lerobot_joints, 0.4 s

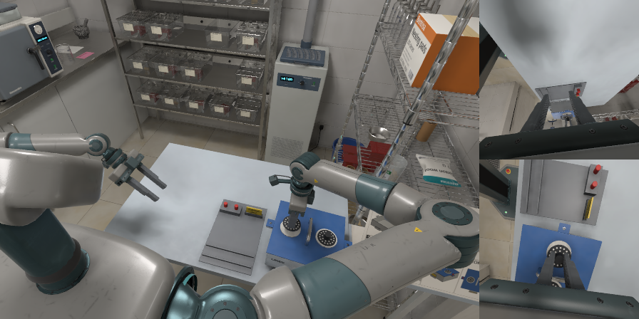R joints 103 58 -114 118 -90 75 -33, 521 -327 133, 0 0 -100, 100 2 0, 21. L joints 83 63 -97 121 111 -44 -45, 494 158 158, 1 -71 -71, 100 2 0, 50. Torso joints 770. Base. Camera -52 -285 912, 71 19 -68, 27 -96 2
{"right_j1.pos": 102.9, "right_j2.pos": 58.1, "right_j3.pos": -114.1, "right_j4.pos": 117.9, "right_j5.pos": -90.2, "right_j6.pos": 75.1, "right_j7.pos": -32.6, "right_grip.pos": 16, "left_j1.pos": 82.7, "left_j2.pos": 63.4, "left_j3.pos": -96.7, "left_j4.pos": 121.3, "left_j5.pos": 111.1, "left_j6.pos": -43.7, "left_j7.pos": -45.5, "left_grip.pos": 39, "t1.pos": 770.0, "forward.pos": 0.0, "left.pos": 0.0, "turn_left.pos": 0.0}

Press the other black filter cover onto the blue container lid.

{"right_j1.pos": 102.2, "right_j2.pos": 57.8, "right_j3.pos": -114.8, "right_j4.pos": 117.7, "right_j5.pos": -91.1, "right_j6.pos": 74.2, "right_j7.pos": -32.4, "right_grip.pos": 10, "left_j1.pos": 82.7, "left_j2.pos": 63.4, "left_j3.pos": -96.7, "left_j4.pos": 121.4, "left_j5.pos": 111.1, "left_j6.pos": -43.7, "left_j7.pos": -45.5, "left_grip.pos": 39, "t1.pos": 769.8, "forward.pos": 0.0, "left.pos": -0.2, "turn_left.pos": 0.0}
